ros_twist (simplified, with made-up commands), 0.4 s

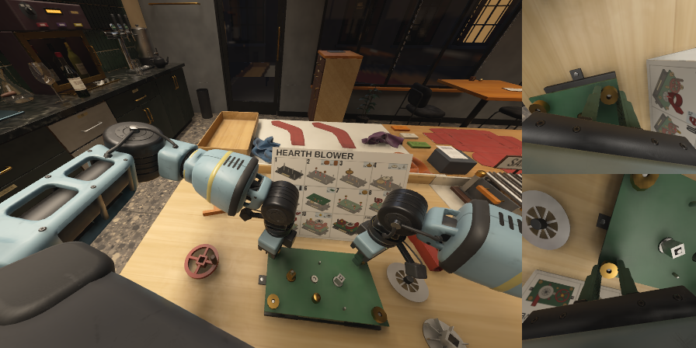R 484 -155 69, 0 0 -100, -72 69 0, 27. L 421 77 69, 1 0 -100, 98 -19 1, 27. Base. Camera 184 30 560, 71 27 -65, 36 -93 0

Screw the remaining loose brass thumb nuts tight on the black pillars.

right_twist: {linear: {x: 0.000, y: -0.001, z: -0.002}, angular: {x: 0.00, y: 0.00, z: -1.52}}
right_gripper: {position: 0.017}
left_twist: {linear: {x: -0.002, y: -0.002, z: 0.000}, angular: {x: 0.02, y: 0.01, z: -1.51}}
left_gripper: {position: 0.017}
cmd_vel: {linear: {x: 0.000, y: 0.000}, angular: {z: 0.000}}
